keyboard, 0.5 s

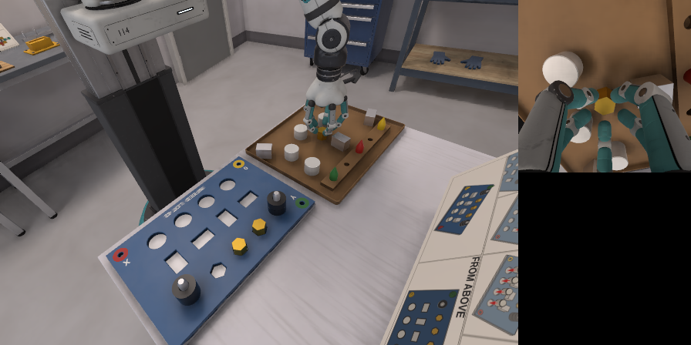R 147 466 633, 0 100 0, -43 0 -90, 36, tips 0 -26 146, 25 -8 146, 15 21 147, -15 21 147, -25 -8 147. Camera 513, -6 71 70, 100 8 0

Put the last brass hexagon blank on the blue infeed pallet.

> f13 x4 thumb 0 3 0 index -2 0 0 middle -2 -3 0 ring 2 -3 0 little 2 0 0
